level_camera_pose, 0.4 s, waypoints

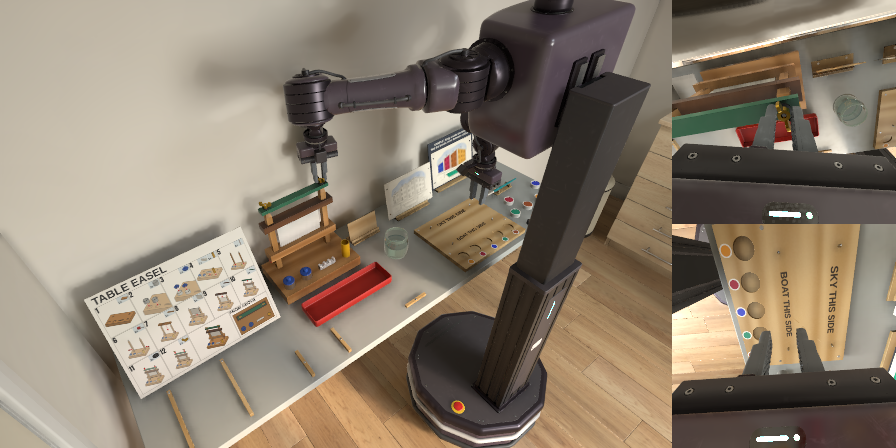R 401 865 1078, 1 100 1, -57 0 82, 28. L -97 732 1052, -1 100 0, 95 1 32, 16. Base. Camera 1797, -4 66 75, 100 7 0
R600716520501600501443500582028 L476683513499600500595501532016 B500500500

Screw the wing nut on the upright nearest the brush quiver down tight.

L476683513500600500589500454000
